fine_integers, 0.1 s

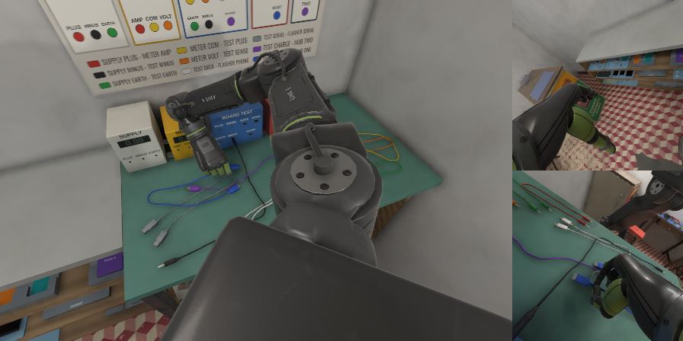R 324 -467 20, -13 -17 -98, -79 61 0, 0, tips 18 36 107, 20 49 108, 7 45 63, -10 43 56, -22 42 51. L 332 326 259, 0 0 -100, -100 0 0, 96, tips 15 12 123, 21 -106 124, 4 -106 125, -13 -107 122, -28 -104 102. Base. Head -67 50. Camera 52 -72 576, 26 -60 -76, -92 -39 0
32410,-46695,2011,12979,-26461,1402,0,1823,3576,10678,2002,4884,10822,675,4472,6276,-1047,4304,5577,-2182,4182,5061,33232,32590,25857,22177,-22192,0,9600,1504,1197,12309,2109,-10565,12424,399,-10619,12530,-1254,-10689,12155,-2814,-10438,10222,0,0,0,-11657,8640

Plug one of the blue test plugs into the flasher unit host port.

33078,-46523,1851,15028,-25430,1606,0,1817,4250,10342,2096,4169,10307,677,4403,6328,-1070,4338,5555,-2106,4097,5129,33226,32592,25855,22181,-22195,6,9600,1504,1197,12309,2109,-10565,12424,399,-10619,12530,-1254,-10689,12155,-2814,-10437,10222,11,-5,2,-11654,8639
